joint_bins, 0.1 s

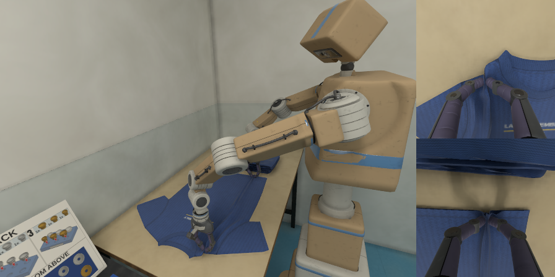R joints 72 19 -124 48 -48 11 -52, 446 -311 17, 0 0 -100, -100 -1 0, 1, tips 0 -8 146, 0 11 147. L joints 73 21 -126 52 -46 10 -49, 442 315 17, 0 0 -100, 100 0 0, 1, tips 0 9 146, 0 -9 147. Torso joints 616. Base. Camera 53 862 692, 49 -82 -31, -87 -49 -9

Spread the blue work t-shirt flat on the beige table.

129 128 128 129 128 128 128 0 128 128 128 128 128 128 129 129 128 130 127 127 129 0 128 128 128 128 128 128 128 128 128 128
